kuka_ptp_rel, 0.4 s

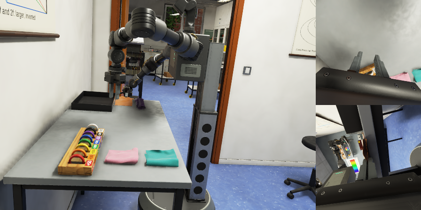R joints 45 56 -96 60 -4 83 -54, 430 -360 7, -1 100 -9, 0 -9 -100, 2. L joints 113 46 -122 119 -69 7 29, 460 327 167, 0 0 -100, -76 65 0, 33. Torso joints 800. Base. Camera 337 1621 464, -8 -97 -25, -99 6 9

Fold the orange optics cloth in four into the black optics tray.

R: PTP_REL {A1 8.06, A2 3.98, A3 -7.63, A4 8.94, A5 -2.42, A6 -9.00, A7 -0.74}
R: GRIP(0.1)
L: PTP_REL {A1 -0.02, A2 0.02, A3 -0.01, A4 -0.04, A5 0.02, A6 0.00, A7 -0.06}
